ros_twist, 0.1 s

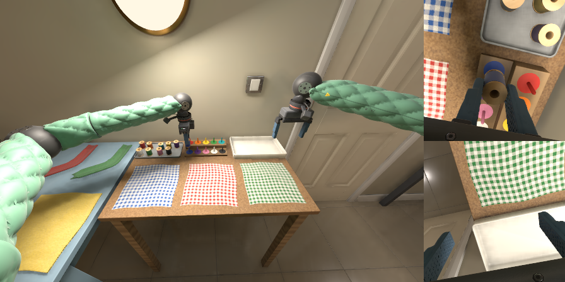R 656 -360 194, 0 0 -100, 0 100 0, 110. L 774 102 95, 0 0 -100, 100 0 0, 28. Base. Camera 150 -6 534, 81 -3 -58, -4 -100 0

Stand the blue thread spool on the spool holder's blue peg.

right_twist: {linear: {x: 0.000, y: 0.000, z: 0.000}, angular: {x: 0.00, y: 0.00, z: 0.00}}
right_gripper: {position: 0.110}
left_twist: {linear: {x: 0.000, y: -0.007, z: -0.002}, angular: {x: 0.00, y: 0.00, z: 0.00}}
left_gripper: {position: 0.022}
cmd_vel: {linear: {x: 0.000, y: 0.000}, angular: {z: 0.00}}
